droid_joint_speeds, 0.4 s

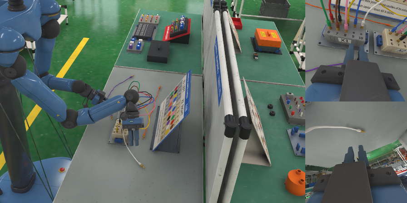R joints -15 30 88 -39 -111 -85, 614 -209 100, 17 -56 -81, 97 -4 23, 16. L joints -27 -26 132 -31 -52 34, 441 130 57, 87 0 -49, 0 -100 0, 16. Torso joints 596. Base. Camera 775 -1437 1189, -6 83 -56, 99 11 6

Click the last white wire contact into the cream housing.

[-0.02, 0.05, -0.26, -0.06, 0.04, -0.05, 0.84, 0.00, 0.00, 0.00, 0.00, 0.00, 0.00, 0.83, 0.000, 0.000, 0.000, 0.000]
